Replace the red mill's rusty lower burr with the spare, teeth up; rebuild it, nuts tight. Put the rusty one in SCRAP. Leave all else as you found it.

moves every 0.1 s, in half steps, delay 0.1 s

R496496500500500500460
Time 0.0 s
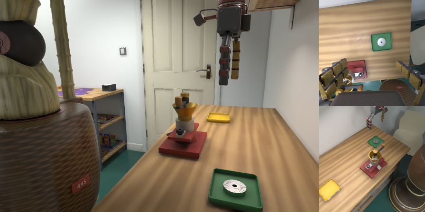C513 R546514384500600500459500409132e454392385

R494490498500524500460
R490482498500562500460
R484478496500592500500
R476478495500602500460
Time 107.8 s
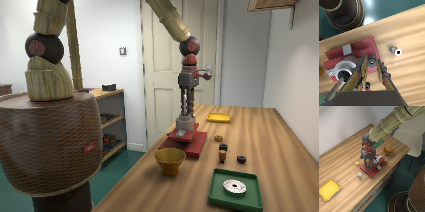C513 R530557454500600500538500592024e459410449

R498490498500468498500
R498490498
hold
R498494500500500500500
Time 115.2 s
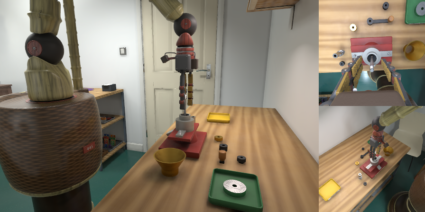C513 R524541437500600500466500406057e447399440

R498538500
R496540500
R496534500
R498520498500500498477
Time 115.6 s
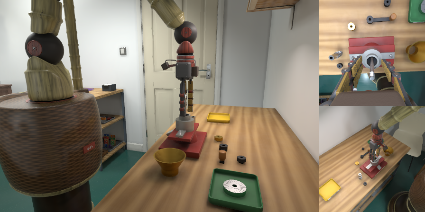C513 R524548437500600500465500406057e451403440

R498508500
R496502500
hold
hold
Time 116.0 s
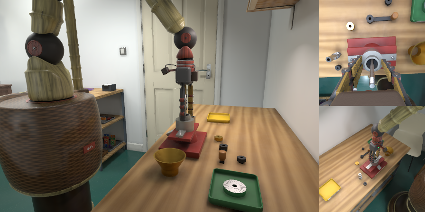C513 R524551437501600500465500406053e452404440

hold
hold
hold
hold
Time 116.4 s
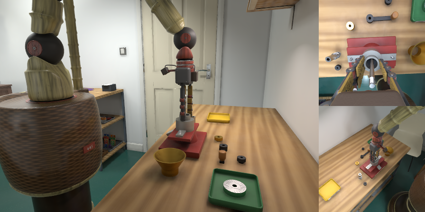C513 R524551437501600500465500406042e452404440

R498486498500500500490
R498472498
R498442498
R496416500
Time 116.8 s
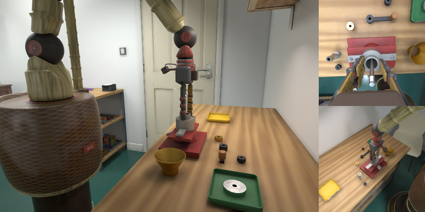C513 R524546437501600500465500406042e449402440

R498394500
R498388500
R498388498
R498394498
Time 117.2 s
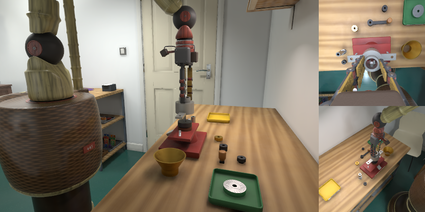C513 R523525437501600500466500406042e438393441

R500412498
R502432500
R516460498
R538482497
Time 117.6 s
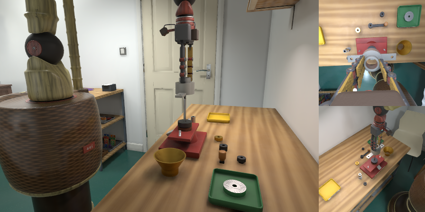C513 R524512437501600500466500406042e433389441

R572506496
R600524494
R616542495
R618552495
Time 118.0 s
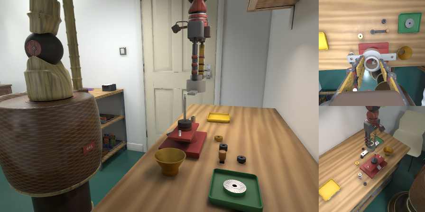C513 R540515436499600500465500406042e450398440

R614562495
R608572494
R600584494
R592594494
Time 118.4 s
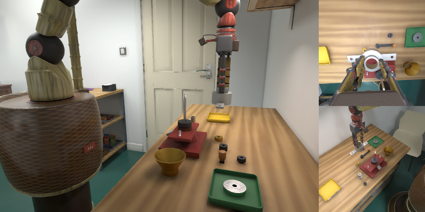C513 R564529435499600500465500406042e471416439

R578604496
R562608497
R540600497
R522582498
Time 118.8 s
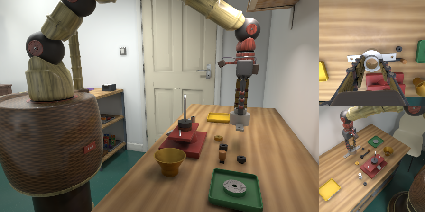C513 R580553434499600500465500406042e486435439

R508560498
R500538500
R498516498
hold
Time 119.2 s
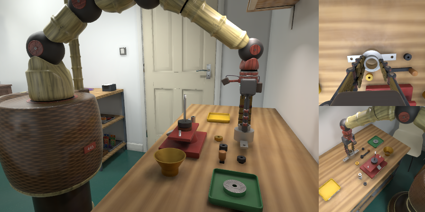C513 R581563434501600500465500406042e489442438

hold
hold
R498508500
R498518502
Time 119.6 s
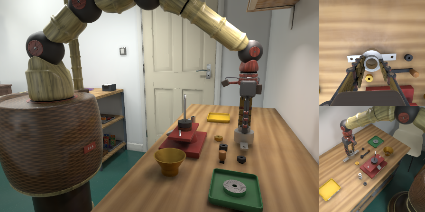C513 R582564434501600500465500406042e489442438

R496522502
R498512500500500500515
R496504498
hold
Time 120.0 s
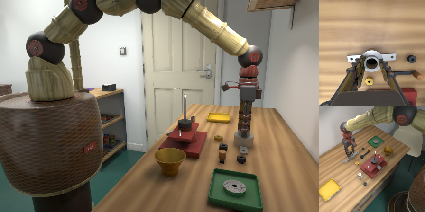C513 R582568434500600500466500406042e490445438

hold
hold
hold
hold
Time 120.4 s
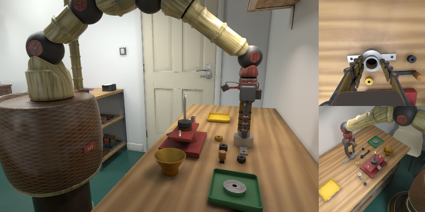C513 R582568434500600500465500406057e490445438

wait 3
R498494500
R498488500
R496464500
R494436500500500500512
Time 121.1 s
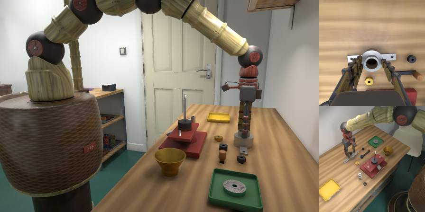C513 R582567434500600500465500406057e489444438

R482400500
R464382499
R438378501
R412390502
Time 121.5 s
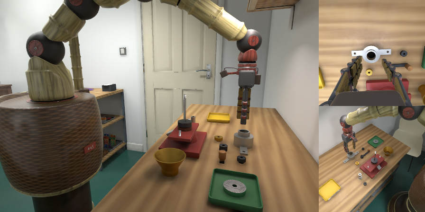C513 R577548434501600500466500406067e480427439

R392408504
R382420503
R374434505
R372444505
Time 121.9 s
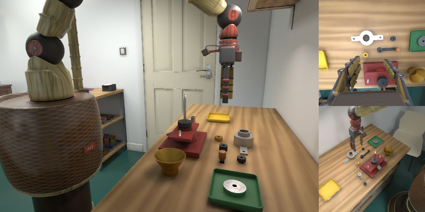C513 R556530435502600500466500406069e461406440

R372458505
R378468503
R398480504
R420494502
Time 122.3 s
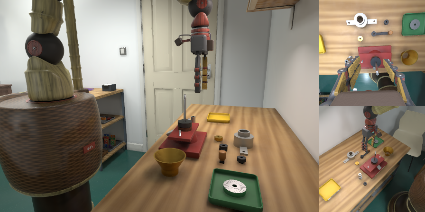C513 R532523436502600500466500406069e441394441

R454514501
R478534500
R492564500
R496586500
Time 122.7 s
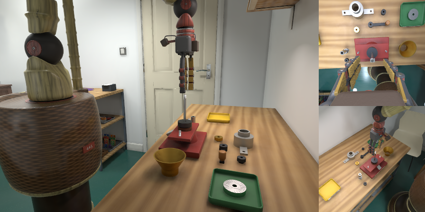C513 R524527437501600500465500406069e441395441

R496586500
R496572500
R496544498
R494522498
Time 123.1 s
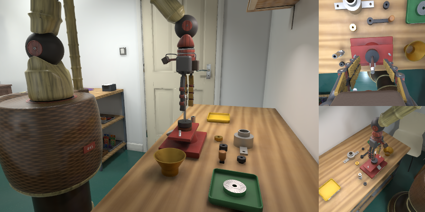C513 R524544437500600500465500406069e449401440

hold
R496500500
hold
hold
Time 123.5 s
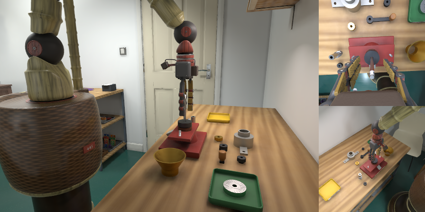C513 R523546437500600500465500406069e450402440

hold
R498508498
R498520498500500498500
R498534500
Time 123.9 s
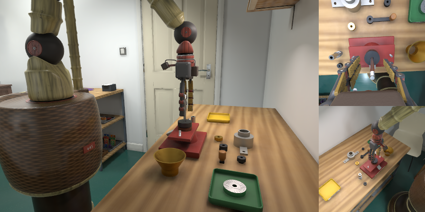C513 R524547437500600500465500406069e451403440

R498540500
R498536500
R498526498500500500477
R500512498
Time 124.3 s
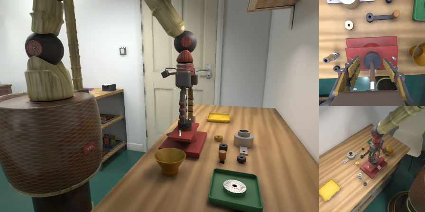C513 R524556437500600500465500406069e455407440

hold
R496500500
R496498500
hold
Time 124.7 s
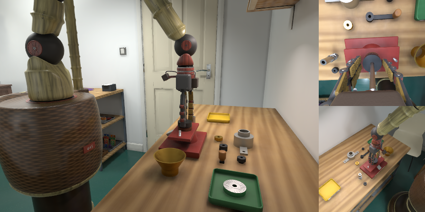C513 R524557437500600500465500406055e456408440

hold
hold
hold
R498494500
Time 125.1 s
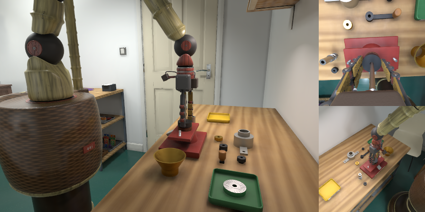C513 R524557437500600500465500406054e456408440

R498486500
R498462500
R498434500
R498408500
